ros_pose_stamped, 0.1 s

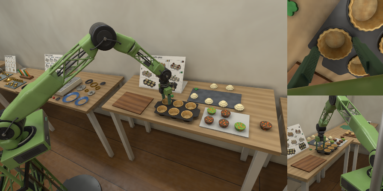R 992 -125 48, 0 0 -100, -9 -100 0, 74. Base. Camera 463 -936 822, 32 75 -58, 84 -50 -18
pose: {position: {x: 0.9918, y: -0.1252, z: 0.0475}, orientation: {x: -0.999, y: 0.046, z: -0.001, w: 0.001}}
gripper: {position: 0.0738}
base: {forward: 0.0000, left: 0.0000, turn_left: 0.000}

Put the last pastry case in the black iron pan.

pose: {position: {x: 0.9917, y: -0.1252, z: 0.0475}, orientation: {x: -0.999, y: 0.046, z: -0.001, w: 0.001}}
gripper: {position: 0.0891}
base: {forward: 0.0000, left: 0.0001, turn_left: 0.000}
